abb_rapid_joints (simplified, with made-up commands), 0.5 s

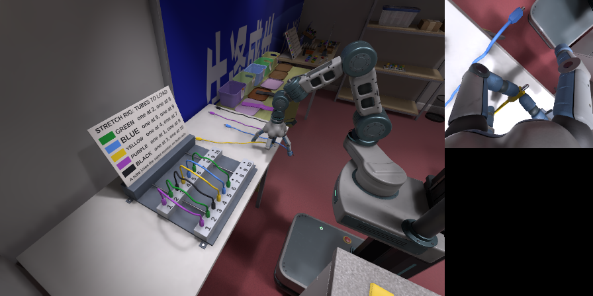R joints 59 -70 24 115 0 41 -78, 493 -76 841, 0 0 -100, 2 100 0, 7, tips 0 -13 128, 97 0 155, 0 13 128, -97 0 155. Torso joints 559. Base. Camera 326 731 1515, 37 -66 -66, -87 -49 1
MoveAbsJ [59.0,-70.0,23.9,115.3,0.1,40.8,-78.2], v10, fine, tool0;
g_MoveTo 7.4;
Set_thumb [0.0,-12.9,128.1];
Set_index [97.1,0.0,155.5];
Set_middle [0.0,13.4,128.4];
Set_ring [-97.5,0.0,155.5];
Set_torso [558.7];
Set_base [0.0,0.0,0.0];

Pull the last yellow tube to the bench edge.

MoveAbsJ [65.7,-85.1,16.2,137.0,4.1,15.6,-72.0], v200, fine, tool0;
g_MoveTo 0.0;
Set_thumb [0.0,-8.0,123.9];
Set_index [98.0,0.0,155.8];
Set_middle [0.0,5.6,122.2];
Set_ring [-96.7,0.0,155.8];
Set_base [0.1,0.0,0.0];
